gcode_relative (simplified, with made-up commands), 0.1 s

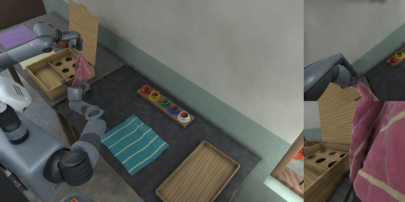R 599 345 833, 10 65 -75, 99 -10 4, 0, tips 4 59 114, 22 34 117, 6 64 130, -15 70 120. L 629 275 1149, 29 -6 -96, -93 22 -29, 0, tips 14 -40 124, 23 -47 124, 6 -48 125, -13 -47 121. Base. Camera -121 -664 1945, 58 37 -73, 54 -84 0

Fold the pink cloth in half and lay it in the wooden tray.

T1 G91 G1 X-1.5 Y0.5 Z0.4
T2 G91 G1 X-1.6 Y0.3 Z-0.4
